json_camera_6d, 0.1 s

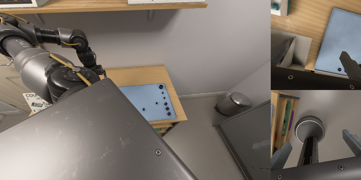R 409 210 267, 0 59 81, 62 63 -46, 110. L -267 -67 695, 0 59 81, 99 -10 7, 110. Base. Head 52 54. Camera 752, 0 -59 -81
{"right": {"position": [0.409, 0.210, 0.267], "rotation": [0.784, -0.502, 0.366, 0.621, 0.633, -0.462], "gripper": 0.110}, "left": {"position": [-0.267, -0.067, 0.695], "rotation": [-0.127, -0.803, 0.582, 0.992, -0.104, 0.074], "gripper": 0.110}, "base": [0.000, 0.000, 0.000], "head": [0.899, 0.940]}

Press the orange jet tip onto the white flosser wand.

{"done": true}
